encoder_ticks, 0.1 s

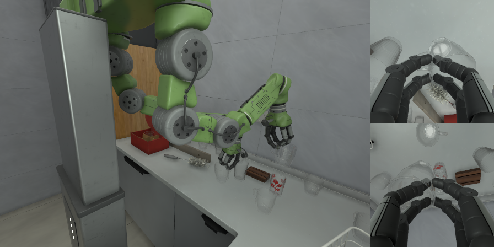R joints 15 -6 69 62 55 -149 -32, 533 -338 289, 18 -13 -97, 26 96 -9, 0, tips 18 -8 145, 18 7 146, -18 6 146, -18 -9 145. L joints -46 23 42 25 28 -117 66, 477 -139 123, 7 19 -98, -95 31 -1, 0, tips 17 7 146, 18 -7 145, -18 -6 145, -18 9 145. Torso joints 775. Base. Camera -225 -524 554, 68 68 -27, 71 -70 4
2213,1978,2835,2755,2678,356,1686,0,18,-8,145,18,7,146,-18,6,146,-18,-9,145,1530,2308,2526,2335,2370,721,2798,0,17,7,146,18,-7,145,-18,-6,145,-18,9,145,775,0,0,2048

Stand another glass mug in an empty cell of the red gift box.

2207,1973,2839,2757,2676,355,1691,0,19,20,126,15,-24,128,-21,-27,126,-21,26,121,1532,2277,2636,2324,2427,615,2835,0,18,-19,130,18,27,122,-18,28,122,-18,-25,122,775,0,0,2048
